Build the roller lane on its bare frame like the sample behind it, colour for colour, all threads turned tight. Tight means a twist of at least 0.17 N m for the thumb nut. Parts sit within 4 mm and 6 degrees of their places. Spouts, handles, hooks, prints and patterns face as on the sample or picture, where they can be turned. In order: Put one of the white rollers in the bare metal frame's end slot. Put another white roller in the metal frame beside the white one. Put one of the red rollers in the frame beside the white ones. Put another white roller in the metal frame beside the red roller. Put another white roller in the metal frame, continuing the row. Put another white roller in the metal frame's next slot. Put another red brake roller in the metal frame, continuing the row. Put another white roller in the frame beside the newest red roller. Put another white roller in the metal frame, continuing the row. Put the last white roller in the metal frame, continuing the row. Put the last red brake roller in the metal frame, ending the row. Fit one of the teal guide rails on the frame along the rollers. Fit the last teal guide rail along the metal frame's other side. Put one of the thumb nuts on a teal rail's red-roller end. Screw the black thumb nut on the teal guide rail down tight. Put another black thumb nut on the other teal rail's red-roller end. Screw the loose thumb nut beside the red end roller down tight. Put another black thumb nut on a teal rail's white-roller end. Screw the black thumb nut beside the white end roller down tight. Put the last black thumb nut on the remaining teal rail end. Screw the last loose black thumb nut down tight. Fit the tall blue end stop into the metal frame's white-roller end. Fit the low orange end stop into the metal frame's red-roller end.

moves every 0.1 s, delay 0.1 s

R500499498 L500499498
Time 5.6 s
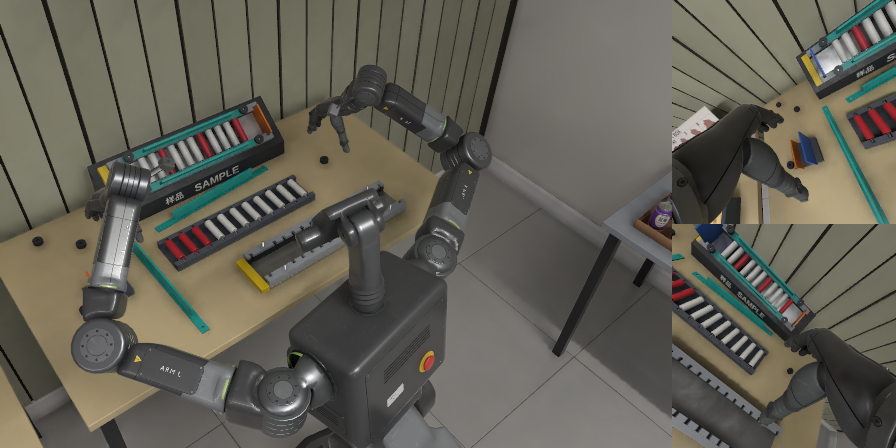C545 R503748569500600500425500566096t515488623i521606624m504606625r487607622l472604602e586743548 L390752494500600500575500434096t515512623i521394624m504394625r487393622l472396602e404744409

hold
Li501500500r500511501l500502501
R500498499 Li502500500m501500500r500542494l502524507
Li502500500m502500500r502563467l506554496
Lr503551448l507561468
Ll504538454
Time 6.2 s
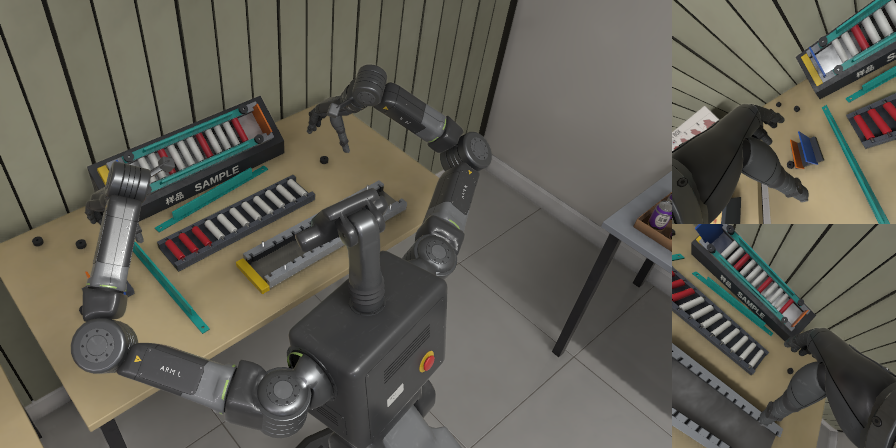C545 R503748569500600500425500566096t515488623i521606624m504606625r487607622l472604602e586743548 L390752494500600500575500434096t515512623i523395624m505394625r488437614l474423609e404744409

Ll502511463
Ll500500484
Lr500500495l501500494
B502496495
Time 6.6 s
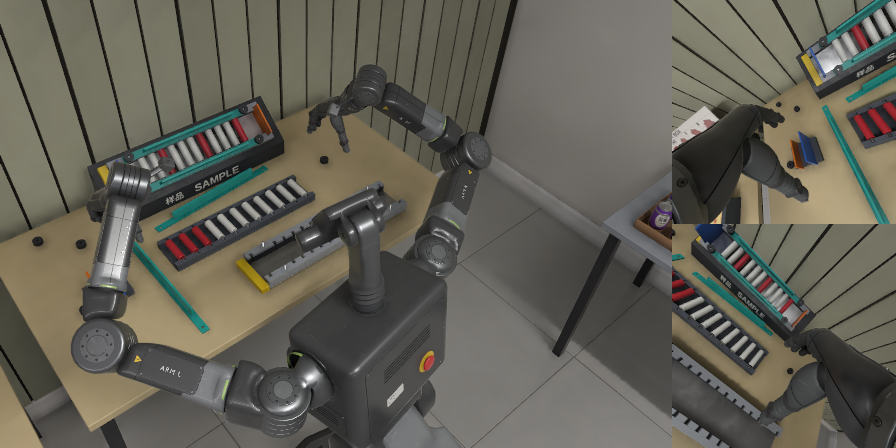C545 R503748569500600500425500566096t515488623i521606624m504606625r487607622l472604602e586743548 L390752494500600500575500434096t515512623i523394624m506394625r490460571l479461562e404744409

Lr500499497 B505486482
L501499501 B510472465
Lr500500499 B514459450
B518450438
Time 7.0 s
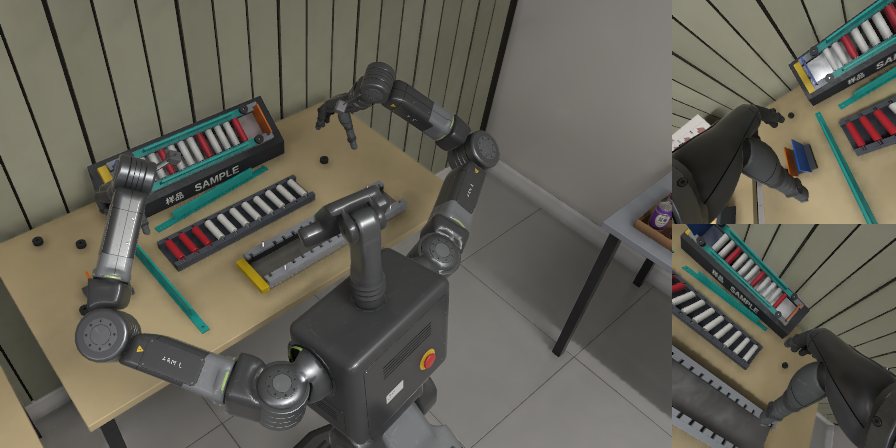C545 R511747574501600501428500570096t515488623i521606624m504606625r487607622l472604602e594743551 L395752504501600501572500430096t515512623i523394624m506394625r490460567l479461559e406744421

B519444432
B519444431
B517447435
B515455443
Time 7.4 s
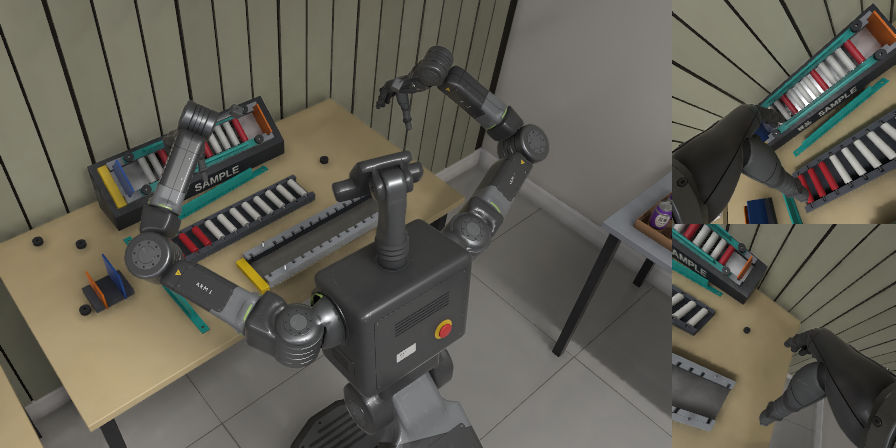C545 R557749601500600499445501584096t515488623i521606624m504606625r487607622l472604602e636743558 L429753558500600499555499416096t515512623i523394624m506394625r490460566l479461559e422744477

B512465457
B507480474
B502492490
hold
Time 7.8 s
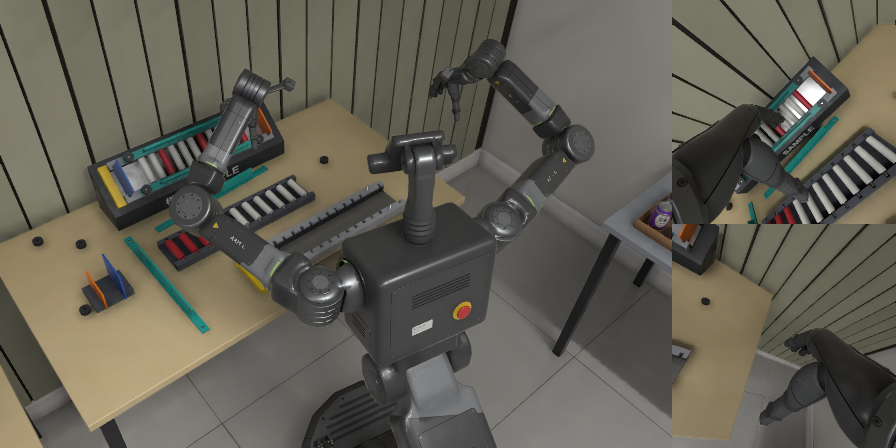C545 R583749609499600499455500589096t515488623i521606624m504606625r487607622l472604602e652743558 L451752580500600499545500411096t515512623i523394624m506394625r490460566l479461559e431744495

hold
hold
hold
hold
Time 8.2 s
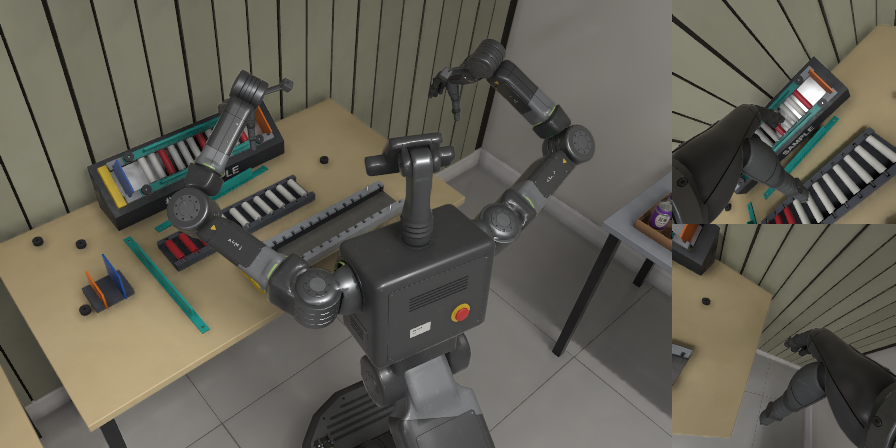C545 R581748607500600500455500589096t515488623i521606624m504606625r487607622l472604602e651743558 L449752578500600500546500411096t515512623i523394624m506394625r490460566l479461559e431744495

hold
hold
R499498498 L502504499500504500500t500499500i501503501m500501500
L507509502499509499500t500494501i501510501m500507500
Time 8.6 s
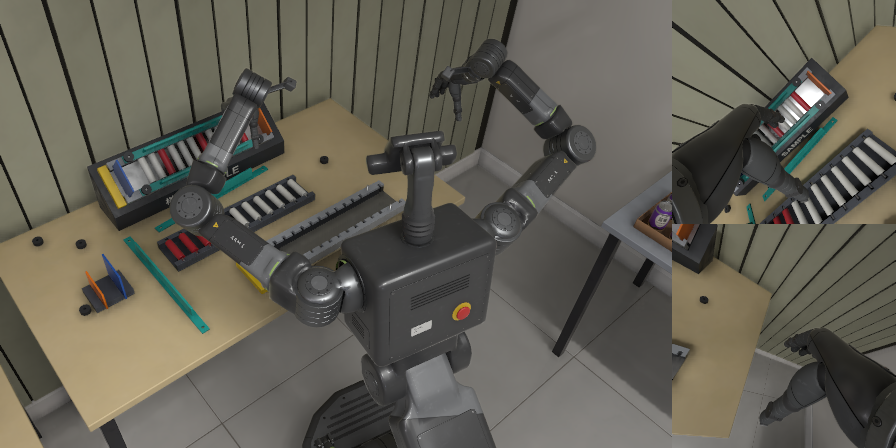C545 R582748608500600500455500589096t515488623i521606624m504606625r487607622l472604602e652743558 L450752579500600500545500411096t515512623i523394624m506394625r490460566l479461559e432744496

L513516504498515499500t500488501i500515501m500512500
L515519505497518499500t500486501i500512500m500512500
L517522505497520499500t500488500i500511500m500512500
L517523505497520499500t500489500i500511500m500512500
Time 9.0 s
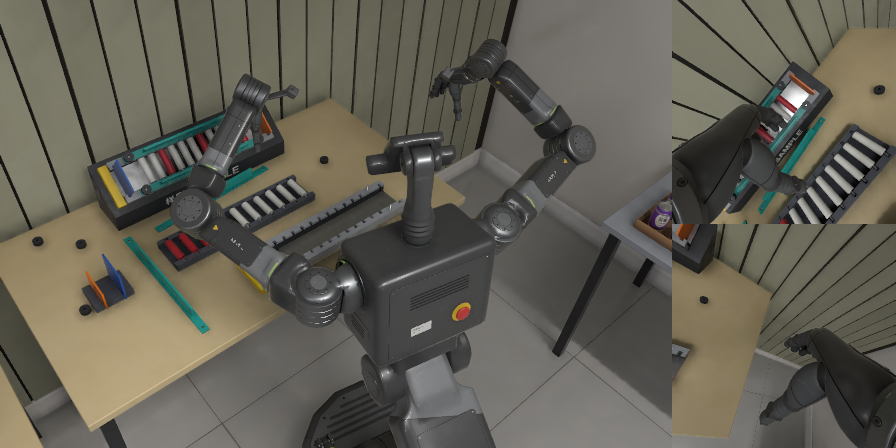C545 R582748608500600500455500589096t515488623i521606624m504606625r487607622l472604602e652744558 L454758581501600497529497404079t515501624i524409626m506405625r490460566l479461559e432747496

L517522505498520499500t500487500i500512500m500512500
L517522506497521499500t500487500i500511500m500512500
L517522506497521500500t500489500i500512500m500512500
L517522506497521500500t500490500i500511500m500512500
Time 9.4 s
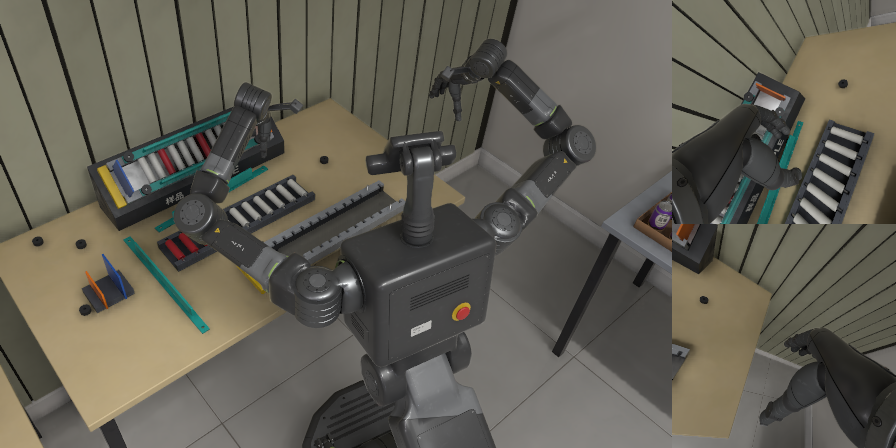C545 R582748608500600500455500589096t515488623i521606624m504606625r487607622l472604602e652744558 L461767583500600493502493400050t515486624i524423626m506419625r490460566l479461559e433753499

L517522505497520500500t500491500i500506500m500507500
L517522505497520500500t500497500i500503500m500505500
L518523505497520501500t500497500m500503500
L518522505498520501500i500502499
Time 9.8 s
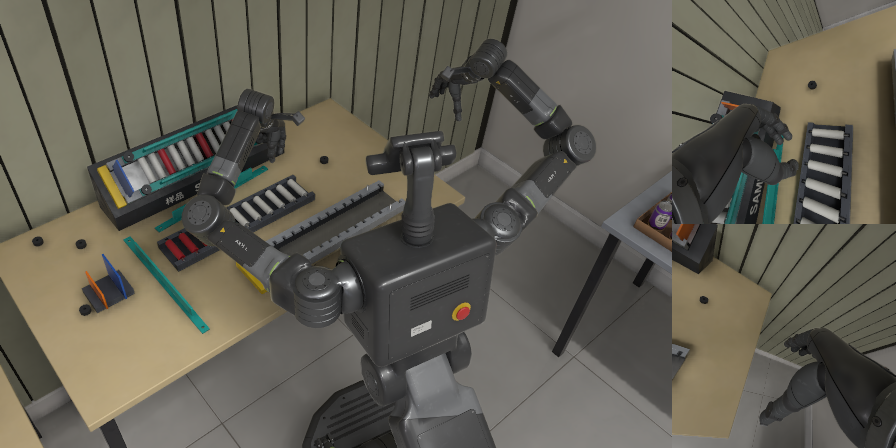C545 R582748608500600500455500589096t515488623i521606624m504606625r487607622l472604602e652744558 L468776586497599488474488404029t515476624i524432626m506431625r490460566l479461559e436758503

L518522505498520501500t500492499i499505499m500504499r500500498l500499499
L517522505498521501500t500498500i500501500m500501500r499500500l500499500e513506512
L517524505497521501500i500499500r500500501l500500501
L517525504497520502500r500500501
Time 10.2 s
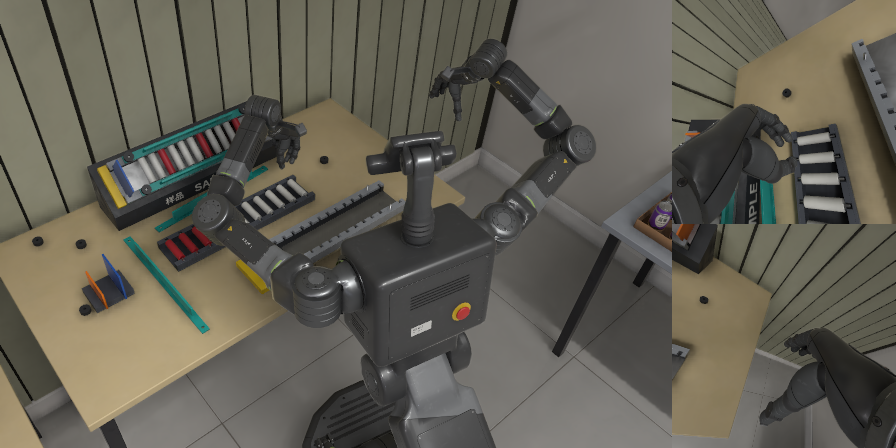C545 R582748608500600500455500589096t515488623i521606624m504606625r487607622l472604602e652743558 L475786588492599486449484416021t515471624i523436625m506434625r490460565l479461559e441761507

L516528504498520502500
L515530503498519502500
L509528501499513501500
L504522498500507501500
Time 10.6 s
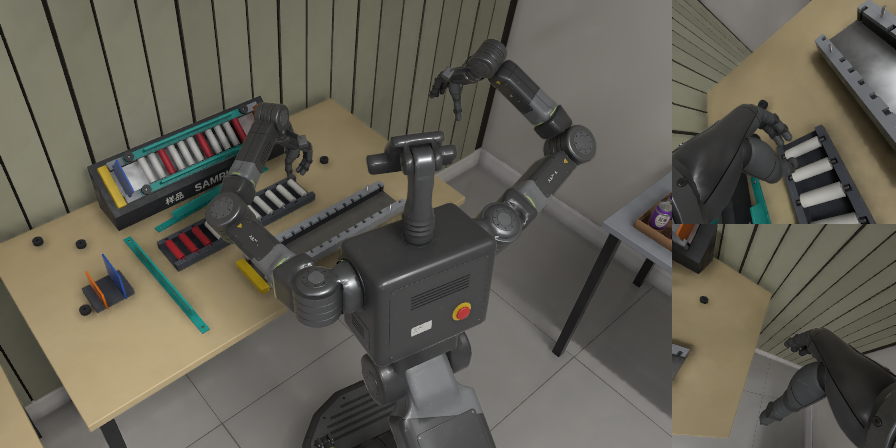C545 R582748608500600500455500589096t515488623i521606624m504606625r487607622l472604602e652743558 L482798591485598486427479435024t515473625i524434625m506434625r490460566l479461560e448766513

L499513498
L499503498
hold
hold
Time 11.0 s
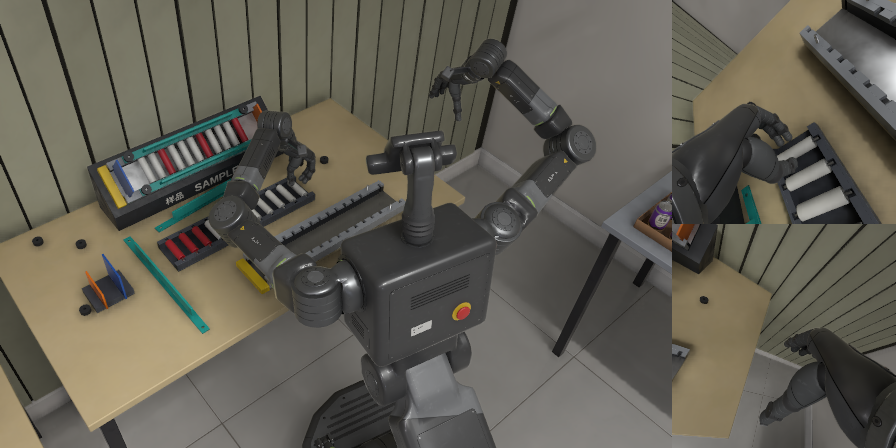C545 R582748608500600500455500589096t515488623i521606624m504606625r487607622l472604602e652743558 L482803591484598487424479438024t515473625i524434625m506434625r490460566l479461560e448768512

hold
hold
hold
L499498498
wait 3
L500505498
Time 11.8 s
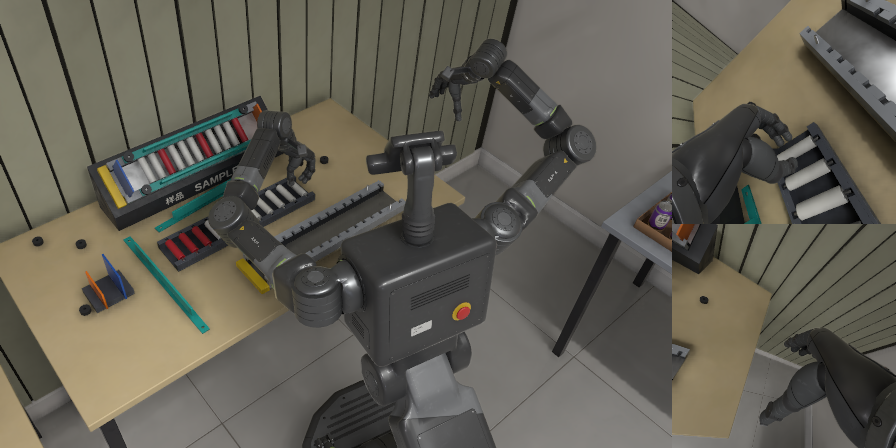C545 R582748608500600500455500589096t515488623i521606624m504606625r487607622l472604602e652743558 L482803590484598487424479438024t515473625i524434625m506434625r490460566l479461560e448768512

L500511497
L499516497
L498514497
L499509498
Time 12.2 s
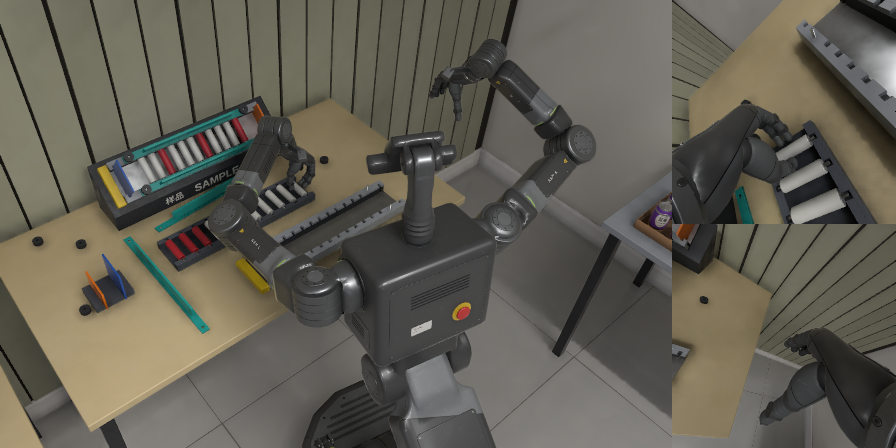C545 R582748608500600500455500589096t515488623i521606624m504606625r487607622l472604602e652743558 L482808590484598486424479438024t515473625i524434625m506434625r490460566l479461560e447771511

L499503498
hold
Lt500496500i500501501m500503500
Lt500495500i500503501m500505500
Li500504500
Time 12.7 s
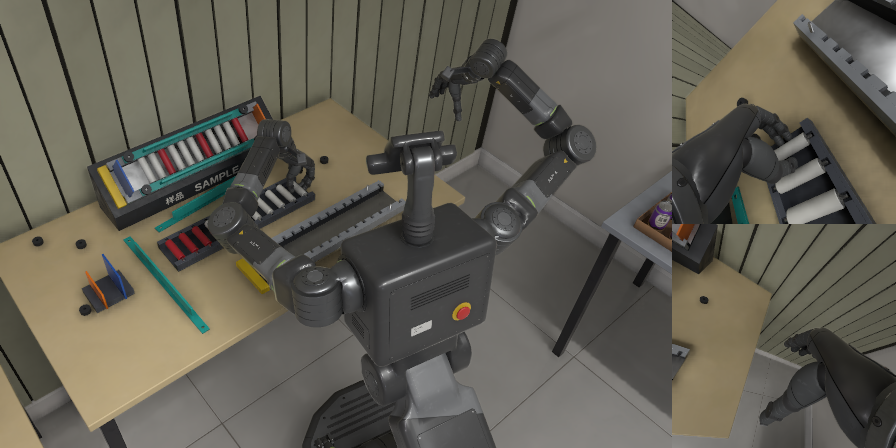C545 R582748608500600500455500589096t515488623i521606624m504606625r487607622l472604602e652743558 L482809590484598487424479438023t515472625i524434625m506434625r490460566l479461560e447772511

Lt500496499i500502499m500502499
Lt501491497i500504498m500504498r500499498l500500498
Lt501485495i499506498m500507497r500500497
L500497499t501484495i499507498m500508497r500500497l501500497
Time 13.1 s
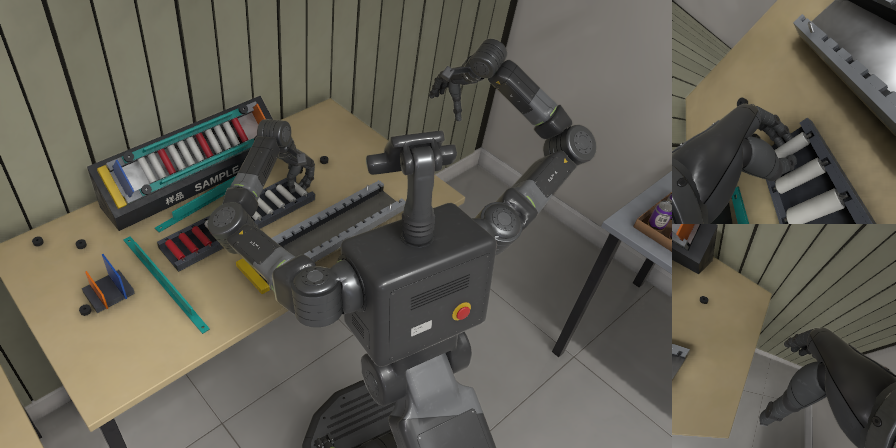C545 R582748608500600500455500589096t515488623i521606624m504606625r487607622l472604602e652743558 L482809590484598487424479438016t515468624i524437625m506437625r490460566l479461559e447772511

L500491499i499507498r500500497l501499497
L500482499r500500497
L500473500i499507498r500500497l501500498
L501466500r500500497l500500498
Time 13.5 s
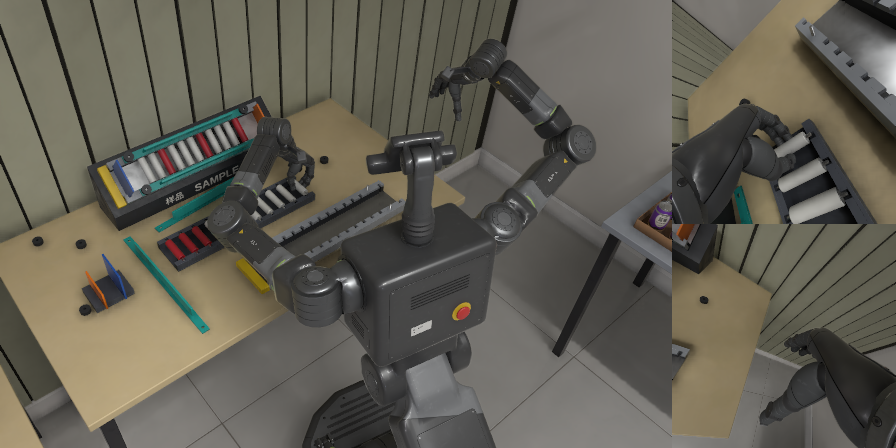C545 R582748608500600500455500589096t515488623i521606624m504606625r487607622l472604602e652743558 L482806590484598487425479438014t515467624i524437625m506437625r490460562l479460556e447771511

L501462500e502477506
L500463496r500499497l500500498
L498475480498500503500
R499498498 L497489461495500505500l500499498
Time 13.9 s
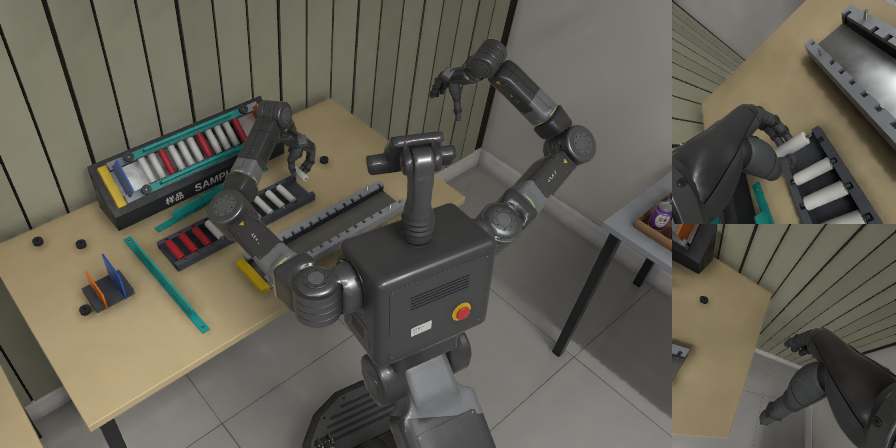C545 R582748608500600500455500589096t515488623i521606624m504606625r487607622l472604602e652744558 L482793590484598487424479438014t515467624i524437625m506437625r490460559l479460554e448763513

L496500447493500508500r499499498
L495505443493500508500
L496507441492500509500
L496508441492500509500r500498499l500499499e479501476
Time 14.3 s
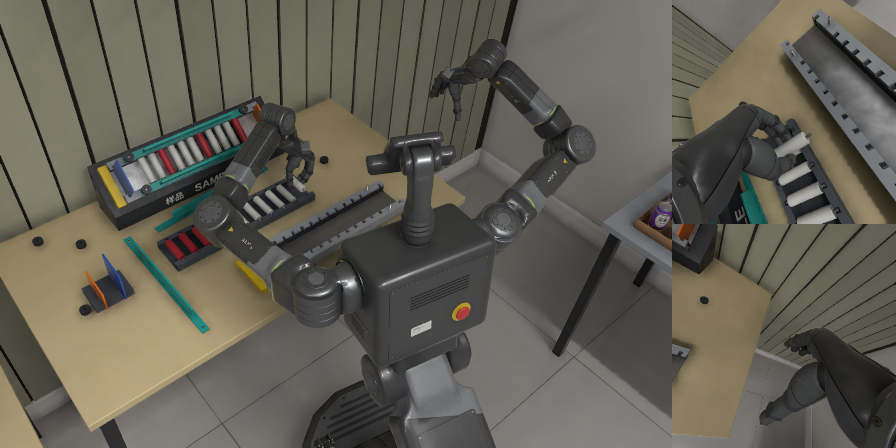C545 R582748608500600500455500589096t515488623i521606624m504606625r487607622l472604602e652744558 L480791572475595480427468440014t515467624i524437625m506438625r490458556l478459552e439763506

L496507441492500509500
L496507441492500509500e481493475
L496508440491500509500e481489475
L496509442492500509500e483485475
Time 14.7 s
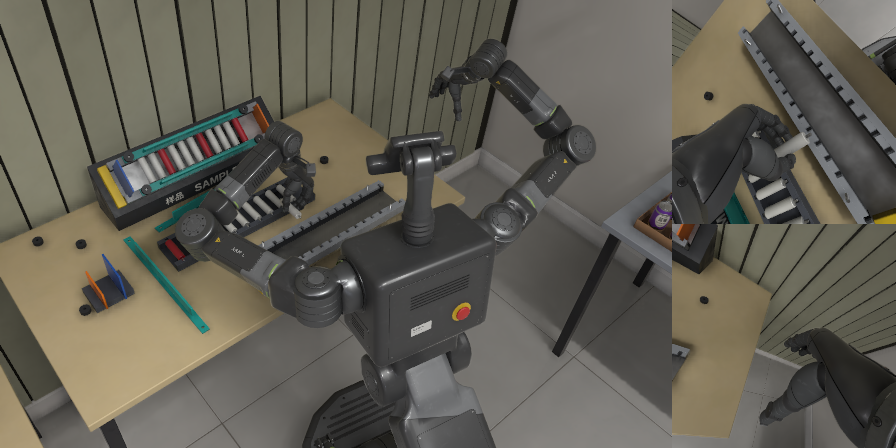C545 R582748608500600500455500589096t515488623i521606624m504606625r487607622l472604602e652743558 L478794546462587470433451444014t515467624i524437625m506438625r490457556l478458551e429761493

L496513447493500508500e485487476
L496516454494500506500e489494480
L498518470495500504500
L499518484
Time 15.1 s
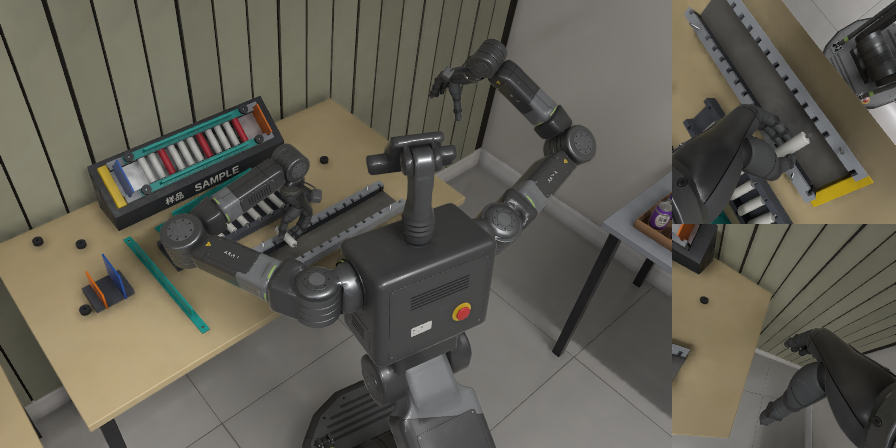C545 R582748608500600500455500589096t515488623i521606624m504606625r487607622l472604602e652744558 L476799527453580463438440449014t515467624i524437625m506438625r490457556l478458551e424759485

L500511495
hold
hold
L498503499
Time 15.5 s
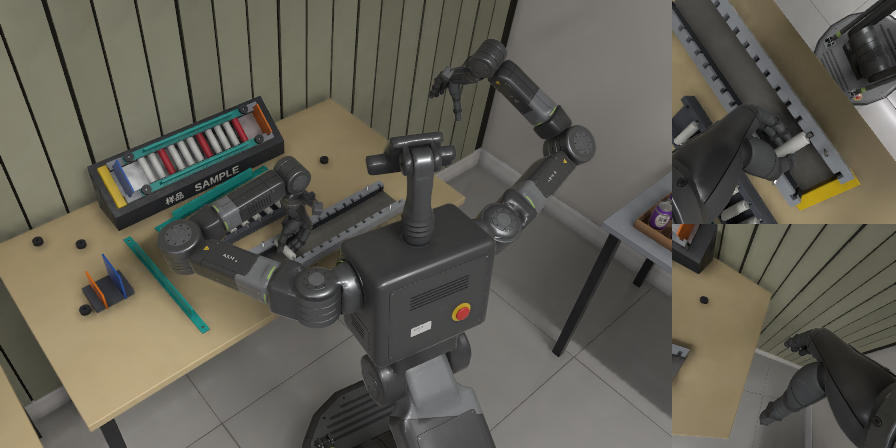C545 R582748608500600500455500589096t515488623i521606624m504606625r487607622l472604602e652744558 L476803525452579461439439450014t515467624i524437625m506438625r490457556l478458551e424761485

L497507499
L497509499
L499507499t501489497i499505499m500506498
Lt500496499i500502499m500502499
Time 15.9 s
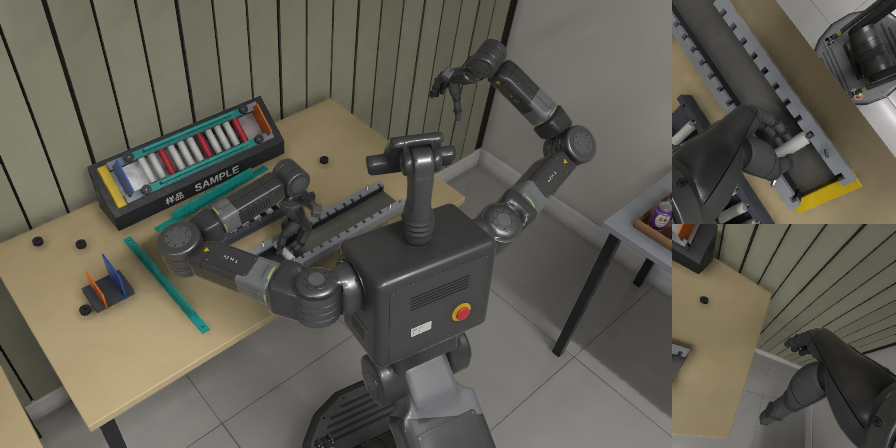C545 R582748608500600500455500589096t515488623i521606624m504606625r487607622l472604602e652744558 L476806525452579461439439450014t515467624i524437625m506437625r490457556l478458551e424762484

L500501499t500501500i500499500m500499500
Lt500501500i500499500m500499500
Lt500502500i500498500m500498500
Lt500502500i500498500m500497500
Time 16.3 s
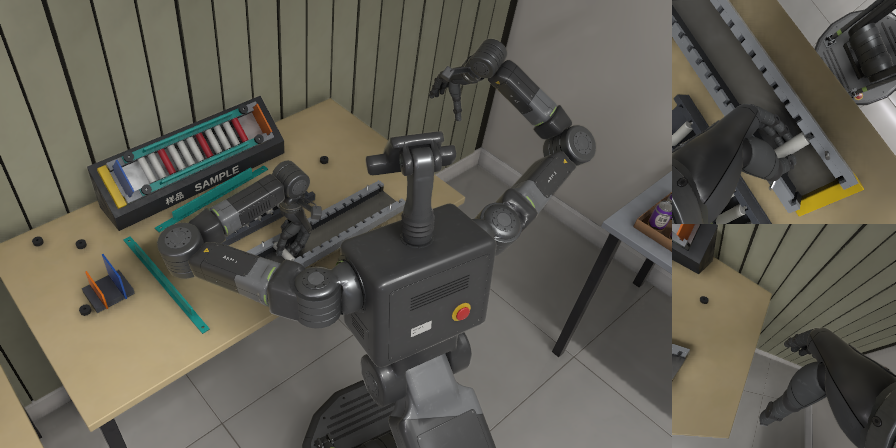C545 R582748608500600500455500589096t515488623i521606624m504606625r487607622l472604602e652744558 L476807525452579461439439450017t515469624i524436625m506436625r490457556l478458551e424762484

Li500498500
Li499500500m500497500
L500498499i500501500
L503494501m500497501
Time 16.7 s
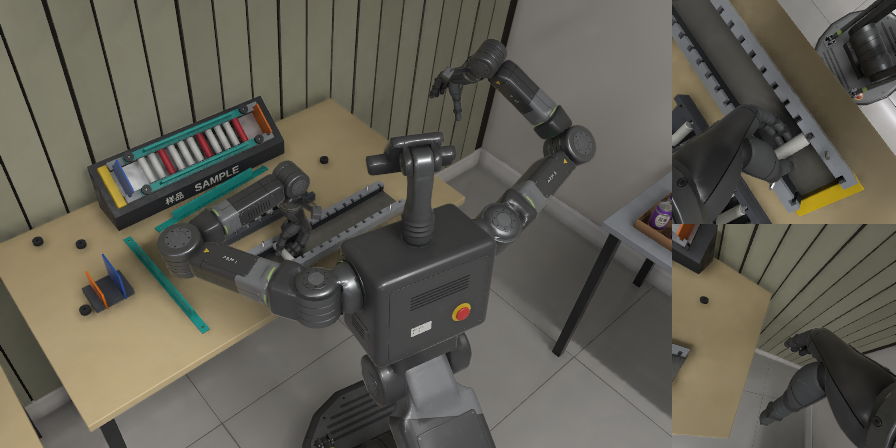C545 R582748608500600500455500589096t515488623i521606624m504606625r487607622l472604602e652744558 L476807525453579461439439450021t515471624i524434625m506436624r490457556l478458551e424762484

L506487505m500497501
L507478512501500499500t500501500i500499500m500499500r500502502l500501502
L505473520502500497500t500502500r500501504l500501503
L501478534505500494500m500501500r500502507l501503504
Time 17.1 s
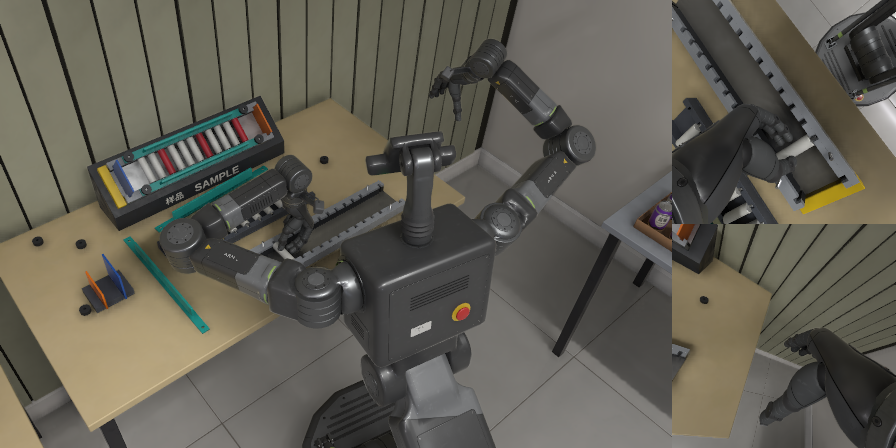C545 R582748608500600500455500589096t515488623i521606624m504606625r487607622l472604602e652744558 L478802527453579462438439450022t515471624i524435625m506433625r490457556l478459551e425760487

L498486546507500492500t500502500i500499500l501501505
L495494554508500491500r500501503
L495497555508500490500r500500502l500500503e511502516
L495499556509500490500r500500502e512503517
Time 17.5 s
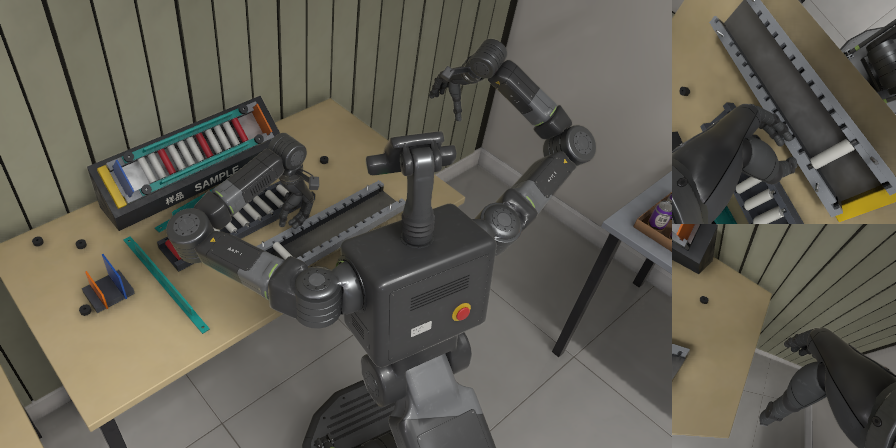C545 R582748608500600500455500589096t515488623i521606624m504606625r487607622l472604602e652744558 L478796544461586468433449446024t515473624i524434625m506433625r490459563l479461557e428759493

L495499556509500490500r500500502l500500502e514503518
L495500555509500490500r500500502
L495500555509500490500
L495505550509500491500
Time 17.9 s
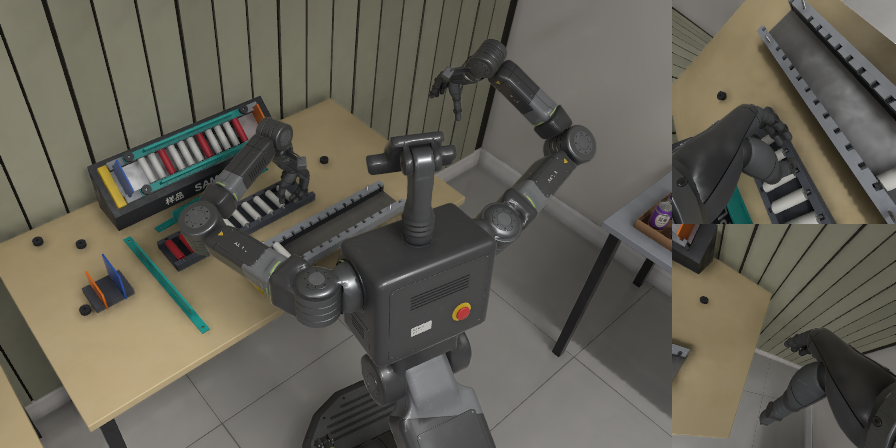C545 R582748608500600500455500589096t515488623i521606624m504606625r487607622l472604602e652743558 L476796567473594477427465441025t515473624i524434625m506433625r490459565l478461559e434760500

L495510542507500493500
L495514526505500495500
L496515511
L497511501502500499500
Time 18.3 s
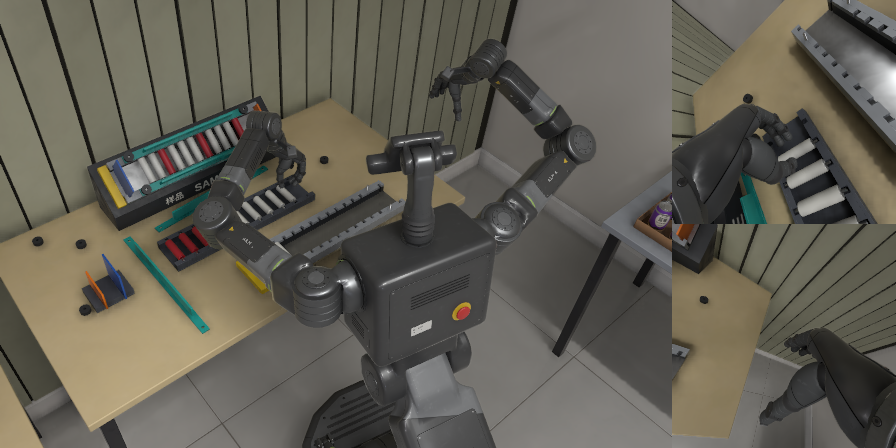C545 R582748608500600500455500589096t515488623i521606624m504606625r487607622l472604602e652743558 L475801584484598485424478438025t515473624i524434625m506433625r490459566l478461559e440765506

hold
hold
hold
L500505498
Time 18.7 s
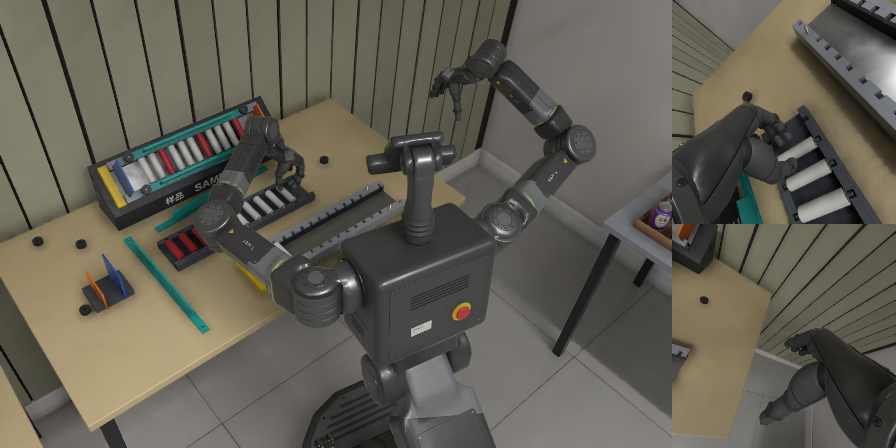C545 R582748608500600500455500589096t515488623i521606624m504606625r487607622l472604602e652743558 L475803585484598487424479438025t515473624i524434625m506433625r490459566l478461559e440765506

L499511496500499500500
L498515496
L498514496
L499509497
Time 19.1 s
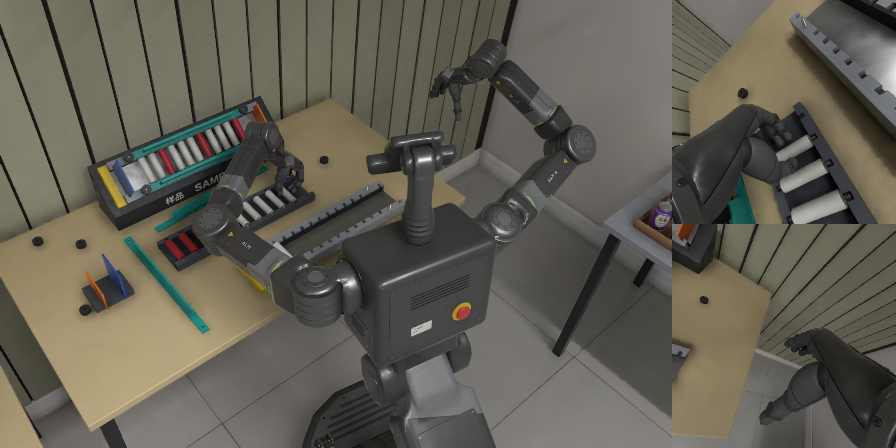C545 R582748608500600500455500589096t515488623i521606624m504606625r487607622l472604602e652743558 L474807584484598487425479437025t515473624i524434625m506433625r490459566l478461559e439768505

hold
hold
Lt500498500i500501500m500503500
Lt500496500i500504500m500505500
hold
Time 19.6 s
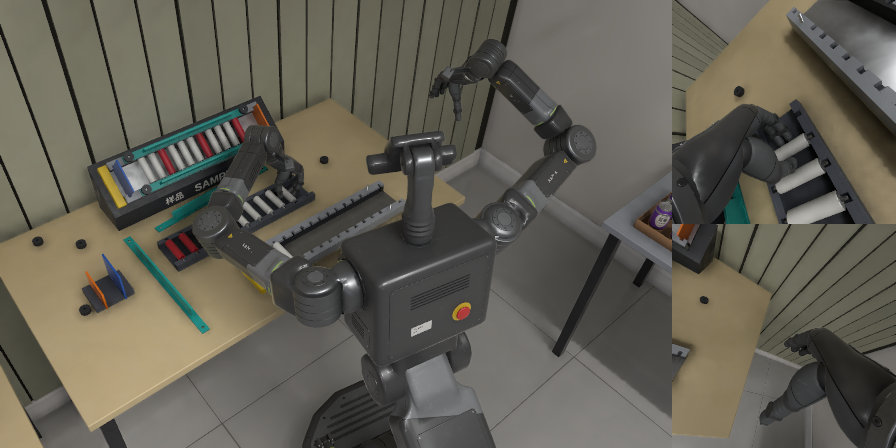C545 R582748608500600500455500589096t515488623i521606624m504606625r487607622l472604602e652743558 L474809584484598486425479438023t515472624i524434625m506435625r490459566l478461559e439769504

Lt500496500i500504500
Lt500497499i499500500m500502499
Lt501491497i499503499m500505498r500500498l501500498
Lt502485495i499506498m500508497r500500497
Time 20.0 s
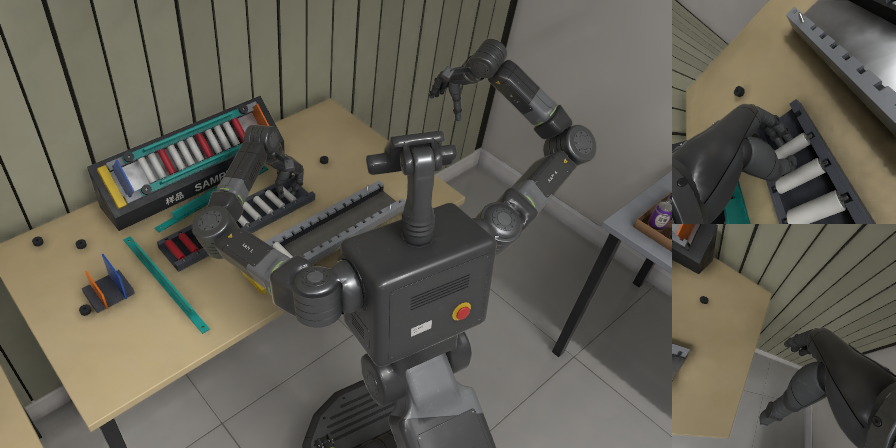C545 R582748608500600500455500589096t515488623i521606624m504606625r487607622l472604602e652743558 L474809584484598487425479438017t515470624i523437625m506438625r490459566l478461559e439769504

Ll501500497
L500498499t501486496i499506498m499509497r500500497
L500491500t501486496i499506498r500500497l500500498
L500482500l500500498
